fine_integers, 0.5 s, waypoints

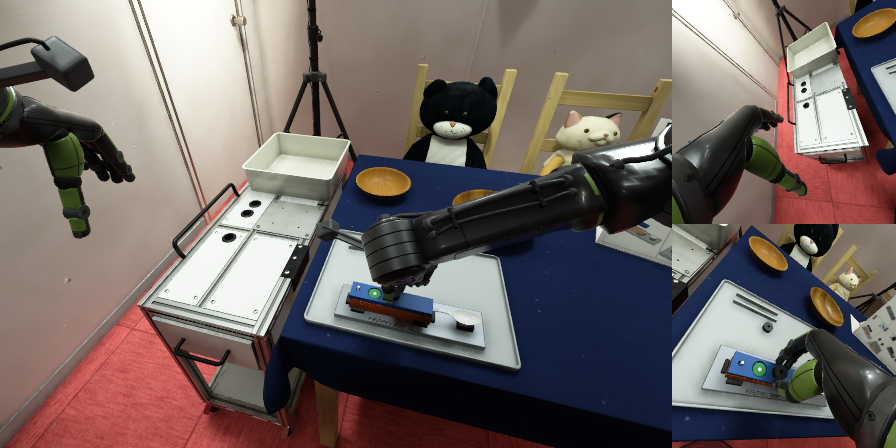R 443 -154 74, 1 1 -100, 80 -60 0, 19, tips 15 29 124, 24 62 125, 6 63 125, -10 43 56, -22 42 51. L 461 243 295, 0 0 -100, -100 0 0, 96, tips 15 12 123, 21 -106 124, 4 -106 125, -13 -107 122, -28 -104 102. Base. Camera 106 -9 517, 77 -9 -63, -12 -99 0
44322,-15393,7434,-28035,-14036,-241,1877,1458,2907,12359,2355,6243,12521,566,6324,12494,-1022,4282,5584,-2193,4186,5120,46107,24280,29522,22210,-22201,-32,9600,1504,1198,12309,2111,-10565,12424,396,-10618,12530,-1256,-10691,12154,-2815,-10437,10222,0,0,0

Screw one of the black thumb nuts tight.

44287,-15314,7426,-31150,-4383,-36,483,1569,3871,12152,2281,5808,12390,652,6067,12352,-1055,4228,5628,-2153,4184,5124,46113,24285,29492,22217,-22207,-38,9600,1502,1196,12309,2112,-10564,12425,395,-10617,12530,-1257,-10691,12154,-2816,-10437,10222,18,-5,-2
